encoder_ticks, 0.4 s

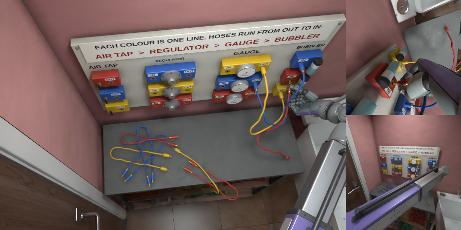R joints 44 97 203 50 -78 108, 725 -398 333, 90 43 0, 0 0 -100, 0, tips 13 41 122, 16 64 123, 6 33 70, -8 28 64, -17 31 56. Torso joints 687. Base. Camera 327 128 1277, 38 -9 -92, -24 -97 0
2549,3148,203,2616,1157,3276,0,13,41,122,16,64,123,6,33,70,-8,28,64,-17,31,56,687,0,0,2048

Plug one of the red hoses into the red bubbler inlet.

2548,3149,208,2616,1158,3278,1,17,54,117,18,51,120,7,32,70,-8,29,64,-16,31,57,687,0,0,2048
